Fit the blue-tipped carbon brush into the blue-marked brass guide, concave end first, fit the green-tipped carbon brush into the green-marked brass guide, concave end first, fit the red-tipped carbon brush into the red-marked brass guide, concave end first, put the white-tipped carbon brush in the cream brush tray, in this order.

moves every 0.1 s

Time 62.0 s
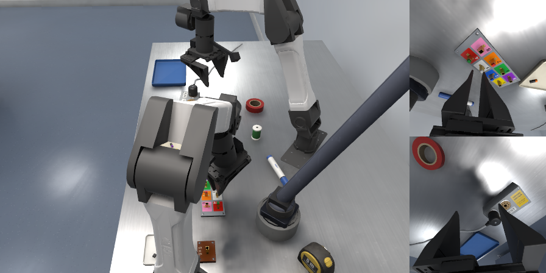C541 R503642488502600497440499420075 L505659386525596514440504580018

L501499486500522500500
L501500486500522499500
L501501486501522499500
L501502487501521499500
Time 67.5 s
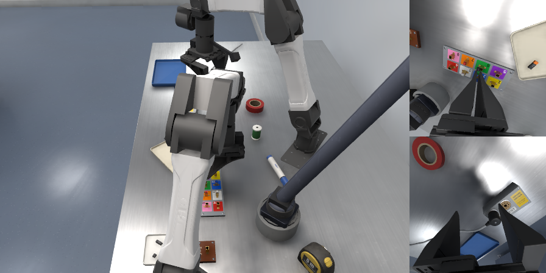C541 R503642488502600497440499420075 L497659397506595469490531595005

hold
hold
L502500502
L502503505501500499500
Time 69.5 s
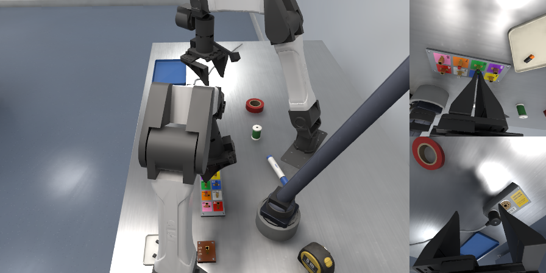C541 R503642488502600497440499420075 L497661398531595501494501600005

L499510496499500499500
L499507496
hold
L499506495
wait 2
L500503497
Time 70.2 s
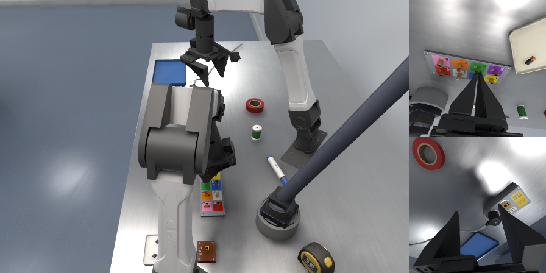C541 R503642488502600497440499420075 L497662398531595501494500600005

L500500499500500500513
hold
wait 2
L500498499
L500492499
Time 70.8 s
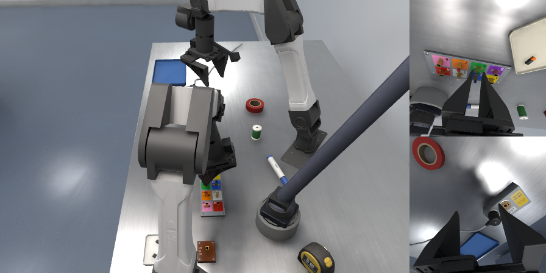C541 R503642488502600497440499420075 L497662398531595501494501600018

L500485500501500500500
L500485501502497500500
L500489502503493500500
L501492500502487500500
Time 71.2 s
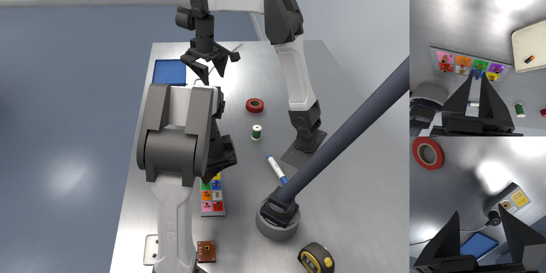C541 R503642488502600497440499420075 L497659397531595503489501599018

L501494499501483500500
L502497496500480500500
L502499494500479500500
L501499494500479500500
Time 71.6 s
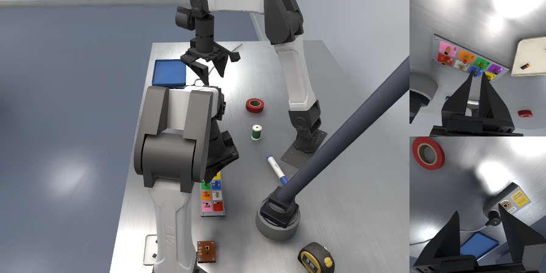C541 R503642488502600497440499420075 L498658396529595510464502593018

L501498495500479500500
L501498496500479500500
L501499496500479500500
L500499496500479500500
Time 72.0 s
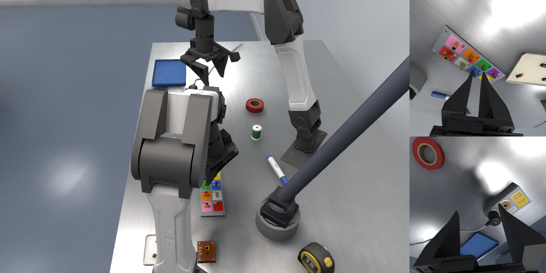C541 R503642488502600497440499420075 L498658395526595516440503580018

L500499496500479500500
L500499496500479500500
L500499496500479500500
L500499495500479500500
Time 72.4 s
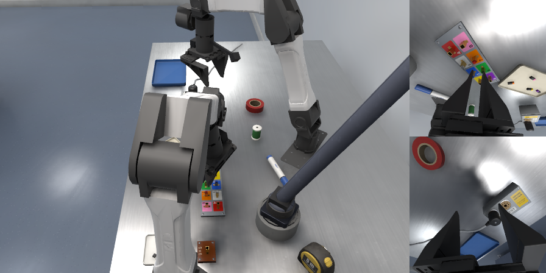C541 R503642488502600497440499420075 L498658393521595521421504561018

L501499495500479500500
L501500495500478500500
L500500496500478500500
L500501495500479500500
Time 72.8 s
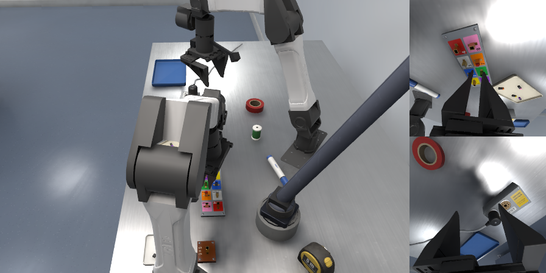C541 R503642488502600497440499420075 L498659392515596524408505540018

L500501495500479500500
L500501495500479500500
L500500496500479500500
L500500496499479501500
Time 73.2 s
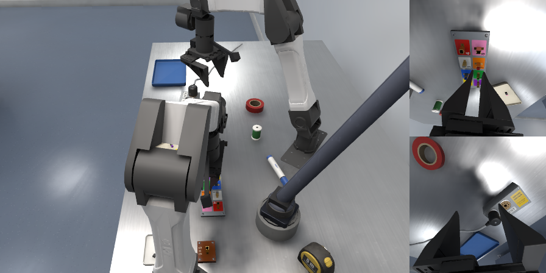C541 R503642488502600497440499420075 L498659390508596526401505510018

L499501496499480501500
L499505497499486501500
L500508498
L500509499499498500500
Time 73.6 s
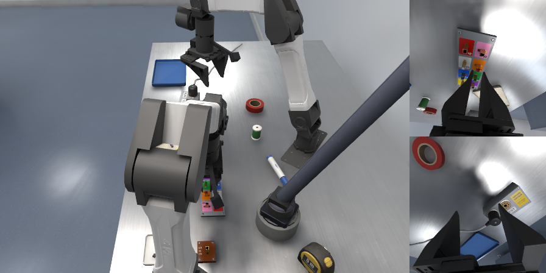C541 R503642488502600497440499420075 L498660390503596527400505495018

L500508499
L500507498
hold
L499505498
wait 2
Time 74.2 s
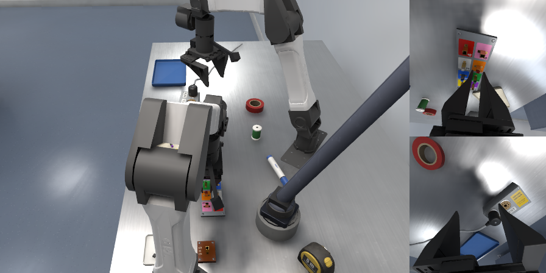C541 R503642488502600497440499420075 L497661390503596526400505495018

L499503500499499500500
L499502502499498499500
L499503502
L499503501
L499502501499499500500
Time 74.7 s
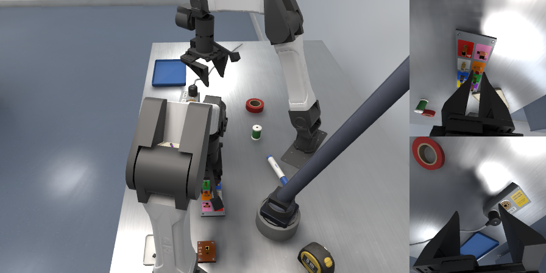C541 R503642488502600497440499420075 L497662390504597525400505494018

L499502501499499500491
hold
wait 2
L500501501
L500502500
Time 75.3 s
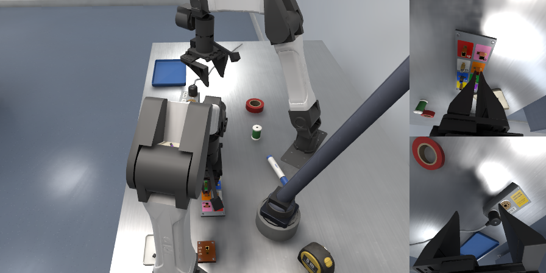C541 R503642488502600497440499420075 L497662389503597525400505494008

L499504499
L499505499499499500500
L499506498498499500500
L499506497498499500493
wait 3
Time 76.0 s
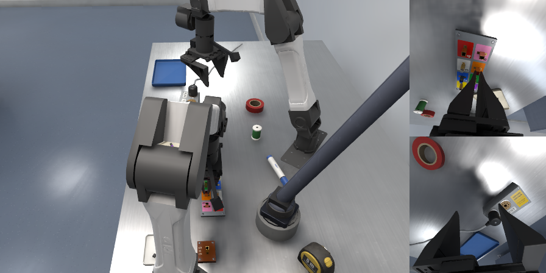C541 R503642488502600497440499420075 L497662390503597525400505494008

hold
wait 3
L499495499500500500500
L499485500501500500500
L499479501
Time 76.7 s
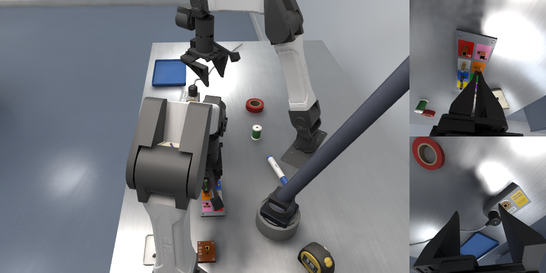C541 R503642488502600497440499420075 L497661390504597525400505494005

L499477501501500499500
L500481500501503498500
L500486499502507497500
L501492496501513496500
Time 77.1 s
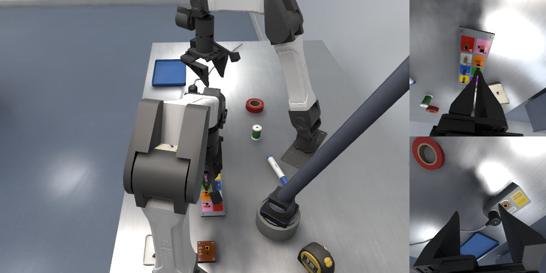C541 R503642488502600497440499420075 L497656389506597525400507497005

L502495494501517495500
L503497492500520494500
L503498491500521494500
L503499491500521494500
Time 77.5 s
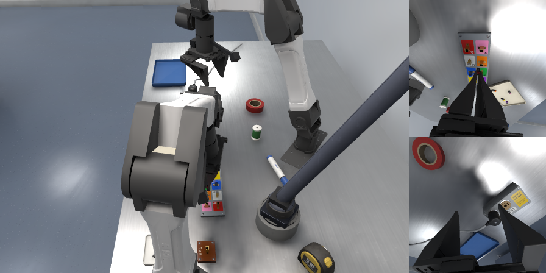C541 R503642488502600497440499420075 L498655388518596523403513521005

L503500491501521494500
L504500493500521493500
L504500495500520493500
L504500495500520493500
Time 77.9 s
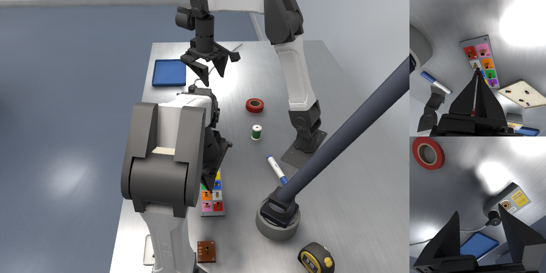C541 R503642488502600497440499420075 L500655386531593517414520547005

L504500496500520494500
L504499497500521494500
L504499498501521493500
L505498497501520493500
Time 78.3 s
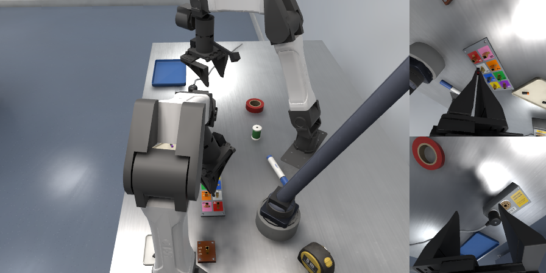C541 R503642488502600497440499420075 L501655384542591508431526568005

L505498497501520493500
L505499497501520493500
L504500498501520493500
L504500498501517494500
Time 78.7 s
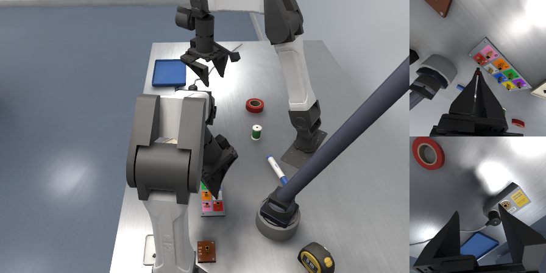C541 R503642488502600497440499420075 L503655382550587497453530583005

L505500499501514495500
L505500499501511496500
L505500499500511496500
L505501499500515495500
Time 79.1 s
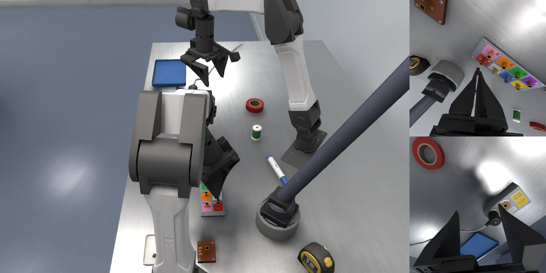C541 R503642488502600497440499420075 L504656380552584489469531590005

L505501499501518494500
L503501500501520493500
L501501501501518493500
L499504502500512495500
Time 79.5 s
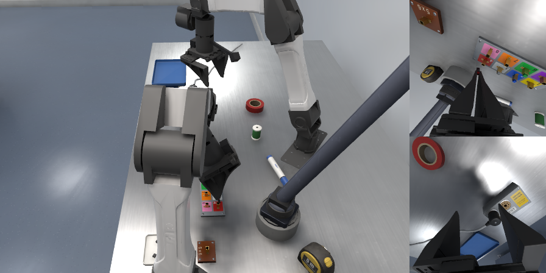C541 R503642488502600497440499420075 L504656380554581478493531595005

L497506502500506498500
L497505503
L498502502500500500500
L499501502
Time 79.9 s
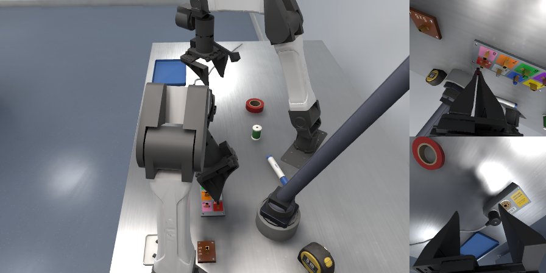C541 R503642488502600497440499420075 L504658380554580475498531595005

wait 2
L501502503
L502503504
L501506502500500501500
L500508501
L498507504501501501500
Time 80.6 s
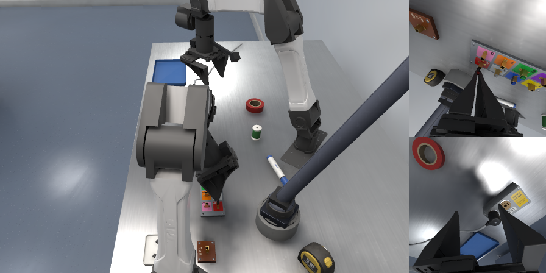C541 R503642488502600497440499420075 L504659381554580476498530595005

L495506506501500502500
L494505507502501502500
L493505508503501504500
L495505506508501508500
L497504505513500513500
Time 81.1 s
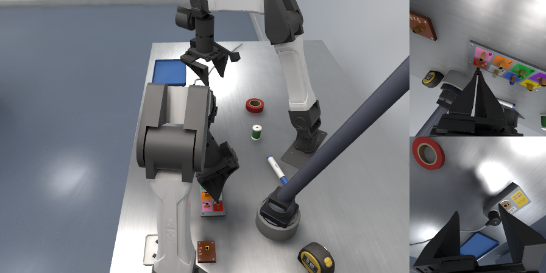C541 R503642488502600497440499420075 L504659381551583479497527596005

L497503502517500516500
L498504501518500517500
L498505499517500516500
L499506497514500514500
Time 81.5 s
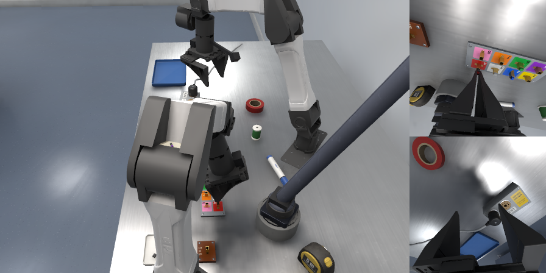C541 R503642488502600497440499420075 L505660381535594496494506600005

L499508496508500510500
L499510494501500505500
L499509494
L499509494
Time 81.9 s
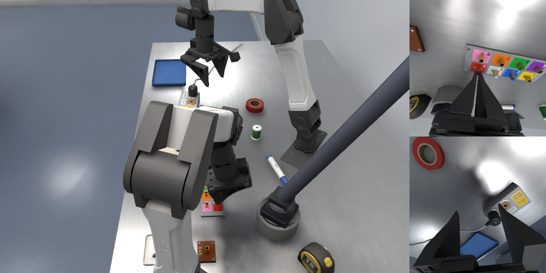C541 R503642488502600497440499420075 L505662380530595501494501600005

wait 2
L499503496499500501500
L500500498500500500513
L501500498
hold
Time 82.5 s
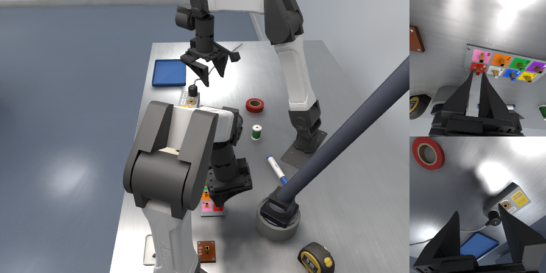C541 R503642488502600497440499420075 L505662380530595501494501600018

hold
L500499499
L499493499
L499487501501500500500
L499487506500500499500
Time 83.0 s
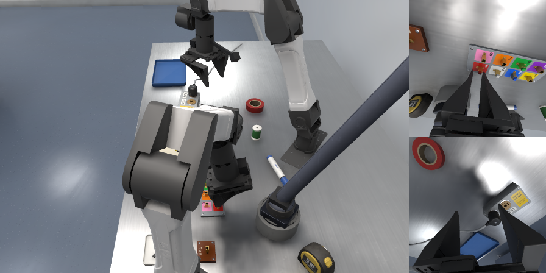C541 R503642488502600497440499420075 L504661380530596499494502600018

L500491513500500499500
L500496520
L501501524
L501502522500500499500
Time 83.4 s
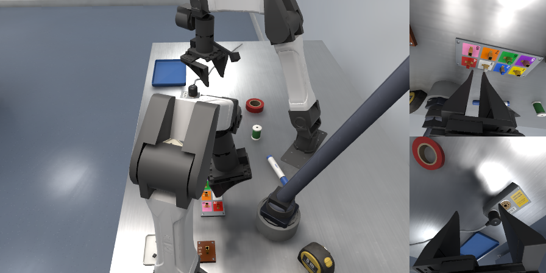C541 R503642488502600497440499420075 L505659387530595500494502600018

L501503516
L500505507
L500507501500500499500
L500508500
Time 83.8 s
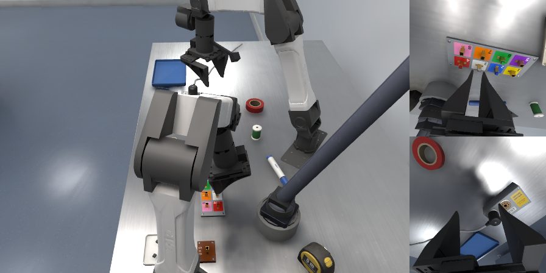C541 R503642488502600497440499420075 L505660389530595500494502600018

L500508498
L500506498
L500505498
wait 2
L500504498498500500491
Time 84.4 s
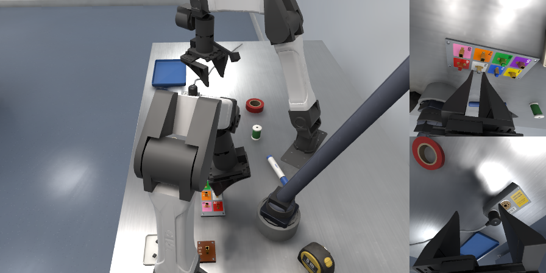C541 R503642488502600497440499420075 L505661389531595501494501600018

hold
hold
hold
L500503498
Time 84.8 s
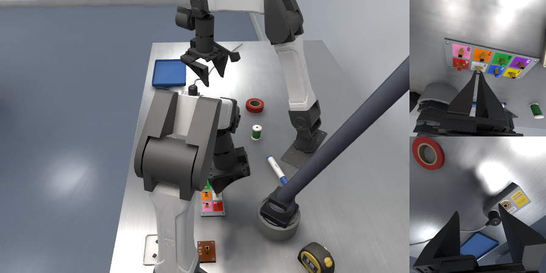C541 R503642488502600497440499420075 L505662389531595501494501600008

L501502500499500499500
L503502501
L502504499498500499500
L500506497497500500500
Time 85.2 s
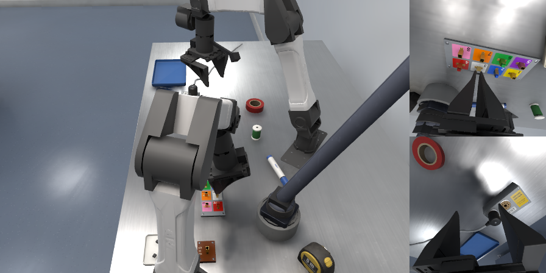C541 R503642488502600497440499420075 L505662389531595501494501600008

L501506496497500500493
hold
hold
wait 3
L500495498499500500500
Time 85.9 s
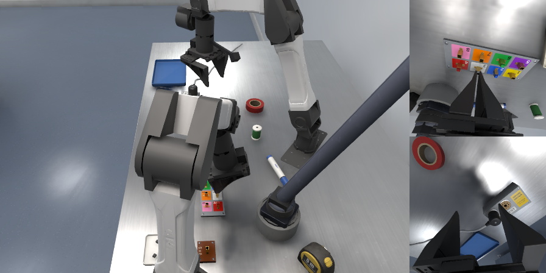C541 R503642488502600497440499420075 L505662389531595501494501600005

L500485500501500500500
L500479501
L499477502
L497483504500500499500
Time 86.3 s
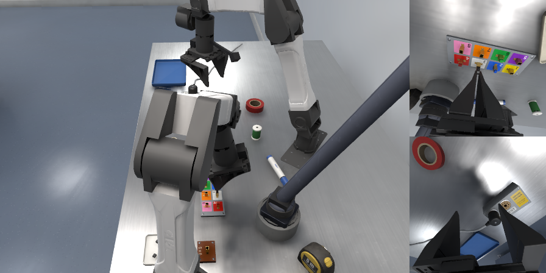C541 R503642488502600497440499420075 L504658389530595500494502600005

L493490508
L485495517500500499500
L478498525
L473500530
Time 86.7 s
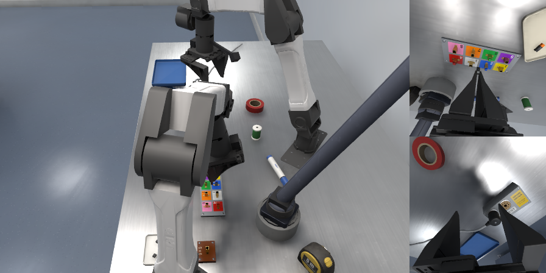C541 R503642488502600497440499420075 L500655394531595501494501600005

L471500531
L471500531
L471501531500500499500
L473506528
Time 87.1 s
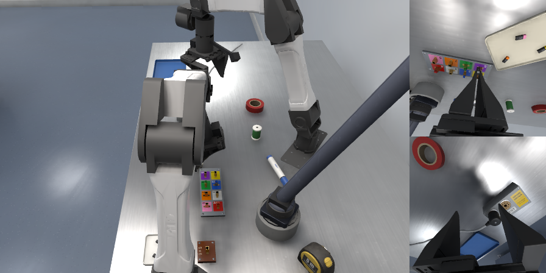C541 R503642488502600497440499420075 L490655404531595501494501600005

L476510525
L484512519500500499500
L491510514501500499500
L496507508
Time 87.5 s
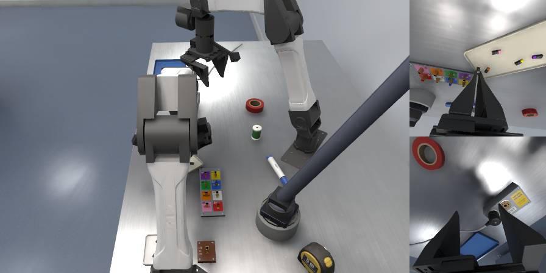C541 R503642488502600497440499420075 L482659413531595501493501600005

hold
hold
L500501505
hold
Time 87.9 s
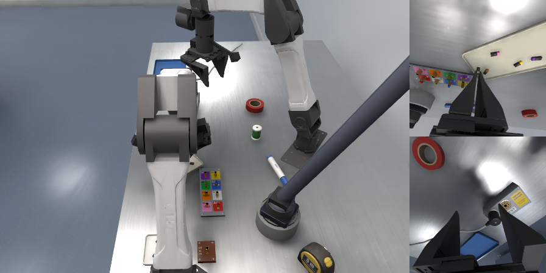C541 R503642488502600497440499420075 L482660413531595501493501600005

L500502504
L501504501501500500500
L501507499501500501500
L501511496499500501500
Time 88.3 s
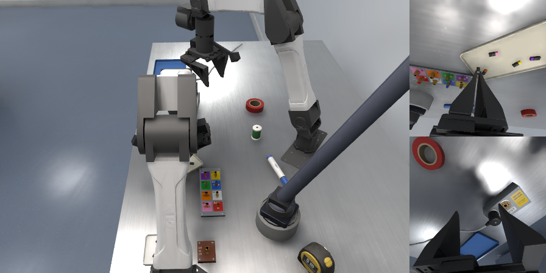C541 R503642488502600497440499420075 L482660414530595502494500600005

L501513495
L501511497
L501510498498500500500
L501509497
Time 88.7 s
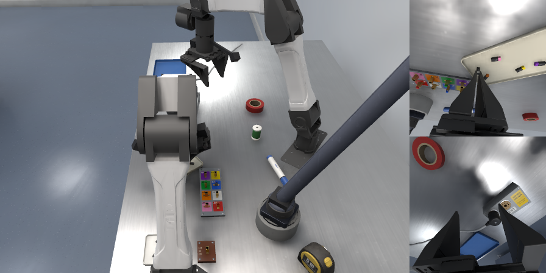C541 R503642488502600497440499420075 L482663413530595502493500600005

L501510497
hold
hold
L501505498499500500500
L500501499500500500500
L500500500
L501500500500500500513
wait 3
L501499500
L500492500
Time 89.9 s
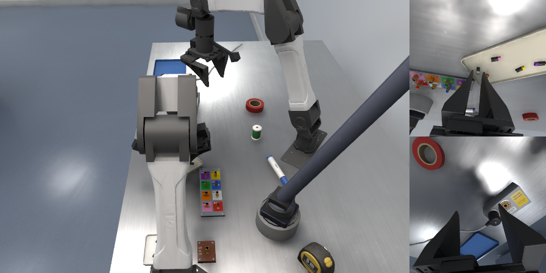C541 R503642488502600497440499420075 L482663413530595502494500600018

L499484501501500500506
L500475502502500500500
L499467503503500500517
L499459503
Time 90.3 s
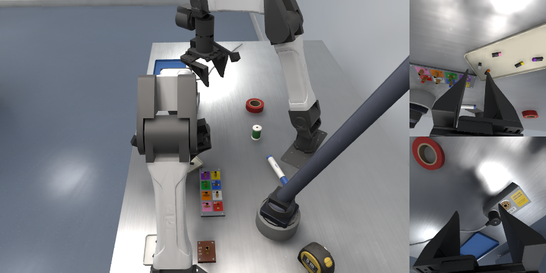C541 R503642488502600497440499420075 L481658412530595501493501600040

L498455503
L498458502502500500500
L498466501500500500500
L499478500
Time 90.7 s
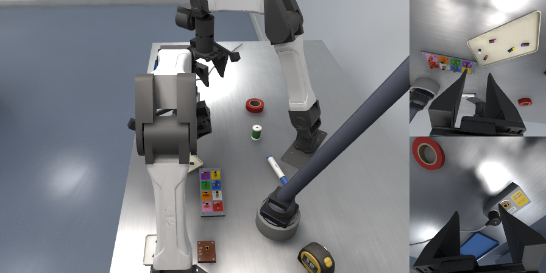C541 R503642488502600497440499420075 L481645412530595501493501600040

L499488501
hold
hold
hold
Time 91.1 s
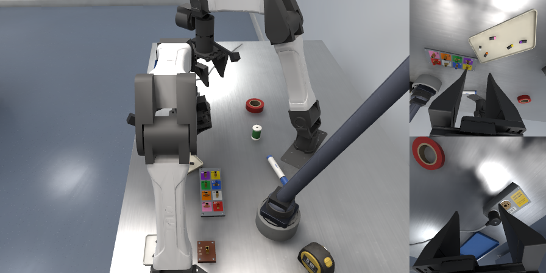C541 R503642488502600497440499420075 L481642412530595501493501600040

hold
hold
hold
hold
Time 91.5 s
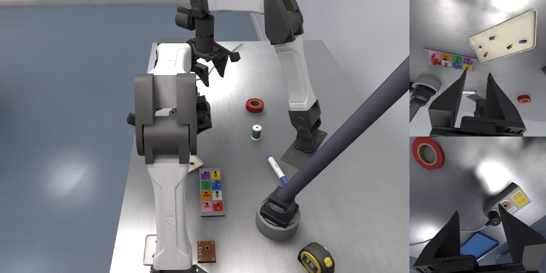C541 R503642488502600497440499420075 L481642412530595501493501600040

hold
hold
hold
hold
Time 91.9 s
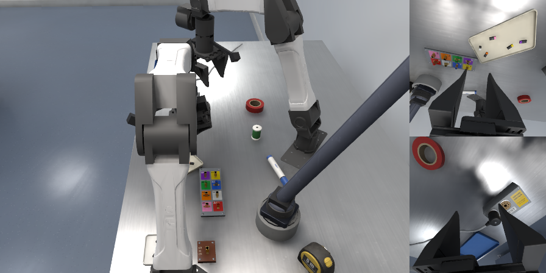C541 R503642488502600497440499420075 L481642412530595501493501600040

done
